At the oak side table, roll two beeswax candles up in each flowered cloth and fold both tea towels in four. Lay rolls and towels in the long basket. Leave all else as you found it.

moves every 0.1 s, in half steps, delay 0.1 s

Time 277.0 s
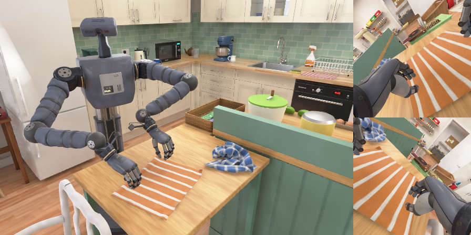C524 R451660447517598497589483458024t515527625i521567626m504566626r487567622l472569609e345618481 L479660495510598486420517558023t515472625i521434626m504434625r488433622l472431609e515587560

R446518521508500517500 L454518535511498514500
R459528514507500513500 L467528529510498513500
R473536509504500510500 L478536521507500510500
R489534505503500506500 L490534510
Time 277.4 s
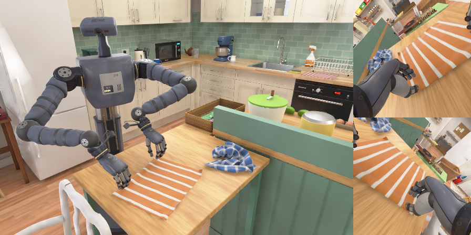C524 R439665452505600503590497456024t515527625i521567626m504566626r487567622l472569609e337617482 L469665503499600494418503558023t515472625i521434626m504434625r488433622l472431609e514592559

R497526500 L499526501
R500516500 L500516500
Le497498497
hold
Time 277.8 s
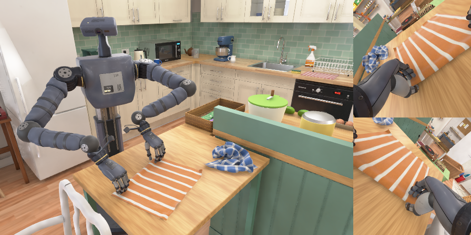C524 R438670452504600504590499456024t515527625i521567626m504566626r487567622l472569609e337618483 L468670504498600495418501558023t515472625i521434626m504434625r488433622l472431609e513594559

Rm500500499
hold
hold
hold
R500500500501498501500t500505500i500493500m500495501r500495500l500495500 L500500500501500501500t500494500i500506500m500505500r500505500l500505500
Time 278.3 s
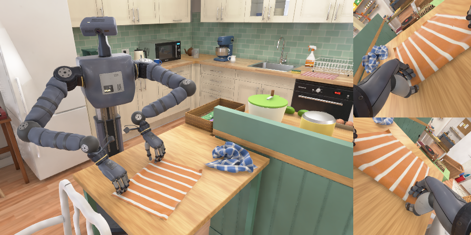C524 R438670452504600504590499456024t515527625i521567626m504566625r487567622l472569609e337618483 L468670504498600495418501558023t515472625i521434626m504434625r488433622l472431609e513594559

R501502499 L501502499500500503500
Rt500505500i500493500m500495500r500494500l500494500 Lt500494500i500506500m500505500r500505500l500505500
Rt500505499i500493499m500494499r500494500l501494500 Lt500494500i500507500m500505500r500505500l500506500
Rt500505500i500493500m500494500r500494500l501494500 Lt500494500i500506500m500505500r500505500l500506500
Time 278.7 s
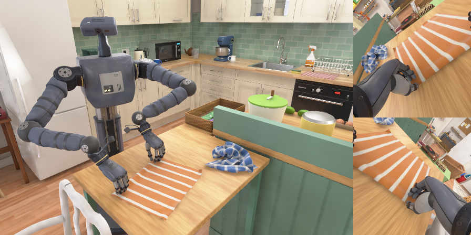C524 R438670452503600505590499457011t515533624i521558626m504560625r487560622l472562609e338618482 L468670504497600495418501558010t515465625i521441626m504440625r488439622l472438609e514594560

Ri500493500m500495500r500494500l500494500 Lt500494499i500507499m500505500r500505500l500506500
Rt500504500i500494499m500495500r500494500l500495500 Lt500494499i500507499m500505500r500505500l500506500
Rt500505500i500493498m500494500r500494500l500494500 Lt500494500i500506499m500505500r500505500l500506500
Rt500505500m500494500r500494500l500494500 Li500505499m500505500r500505500l500506500
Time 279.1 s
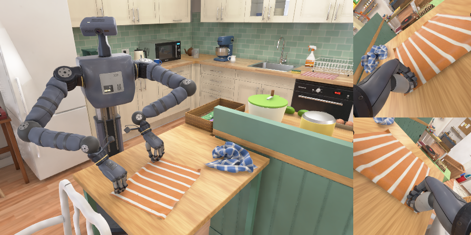C524 R438670452503600505590499457000t515538625i521550625m504553626r487553622l472555610e338618482 L468670504497600495418501558000t515459625i521448626m504446625r488446622l472446610e514594560

Rt500505500m500494500r500494500l500494500 Lt500495500i500505499m500505500r500505500l500506500
Rt500507499 Lt500494499m500505500r500505500
Rt500507499 Lt500493497m500501499r500504500
Rt500507499 Lt502480493i498512496m500505498
